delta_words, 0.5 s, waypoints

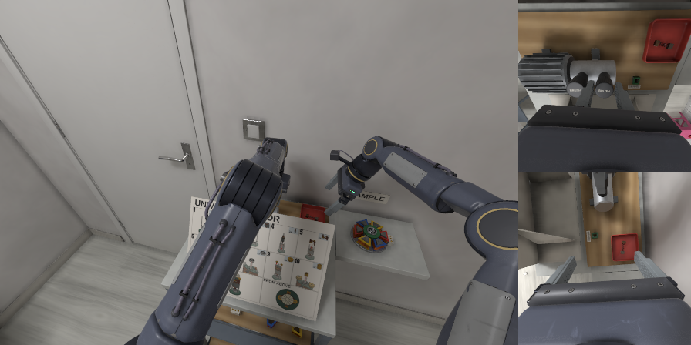R 232 536 506, -41 91 9, 24 1 97, 110. L 46 599 557, 0 100 0, 94 0 -34, 38. Base. Camera 748, 0 64 77, 100 0 0

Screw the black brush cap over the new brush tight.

L right 0 cw 4 close 38
